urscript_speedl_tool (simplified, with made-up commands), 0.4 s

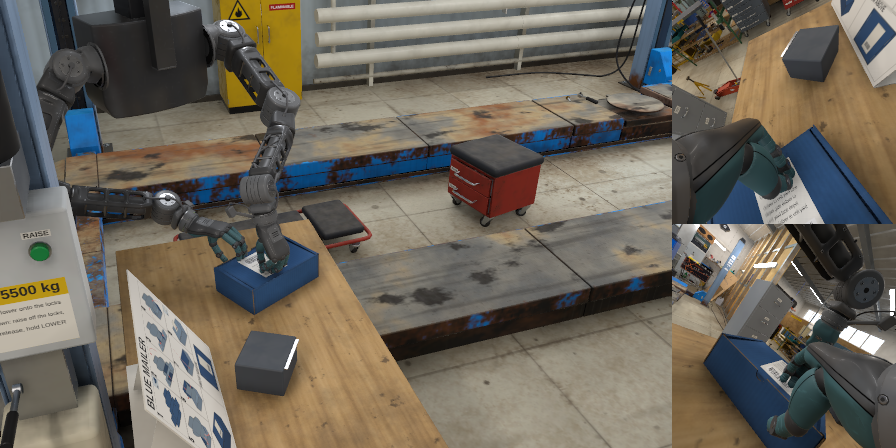R -274 980 1497, 45 88 -15, 83 -47 -29, 51, tips 15 14 125, 21 80 125, 4 80 125, -13 80 122. L -181 970 1416, -27 93 26, -68 -38 63, 0, tips 13 -37 124, 21 -45 124, 4 -48 124, -13 -51 122. Base. Camera 1879, 0 51 86, 100 -1 0

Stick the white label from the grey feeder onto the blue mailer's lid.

right: speedl(in_tool([0.059, 0.045, 0.022, 0.00, 0.00, 0.00]), a=5)
right: rq_move(119)
right: set_thumb([0.000, 0.000, 0.000])
right: set_index([0.000, 0.000, 0.000])
right: set_middle([0.000, 0.000, 0.000])
right: set_ring([0.000, 0.000, 0.000])
left: speedl(in_tool([0.000, 0.000, 0.000, 0.00, 0.00, 0.00]), a=5)
left: rq_move(255)
left: set_thumb([-0.003, 0.002, 0.000])
left: set_index([0.002, -0.001, 0.000])
left: set_middle([0.000, 0.000, 0.000])
left: set_ring([0.000, 0.000, 0.000])
set_base([0.000, 0.000, 0.000])
